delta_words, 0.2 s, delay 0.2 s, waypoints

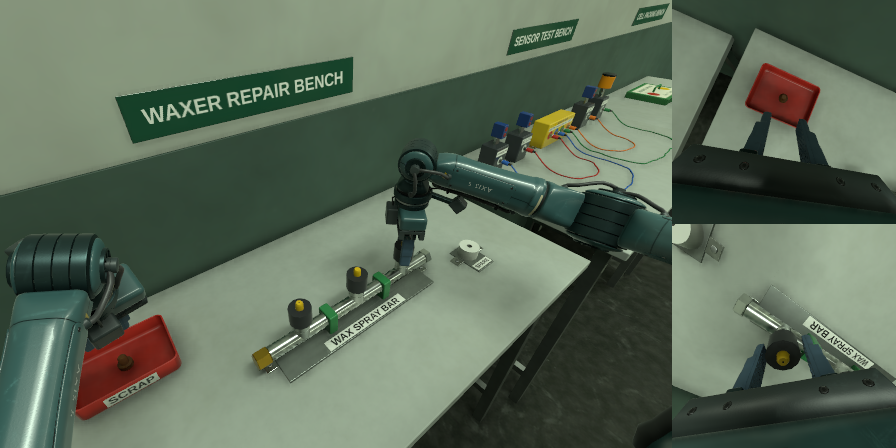R 139 472 539, -1 100 0, -6 0 -100, 49. L -328 404 291, -35 89 30, 66 1 75, 36. Base. Camera 1419, 0 60 80, 100 1 0

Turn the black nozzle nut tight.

R away 1 ccw 48 L right 0 cw 1 B500500500
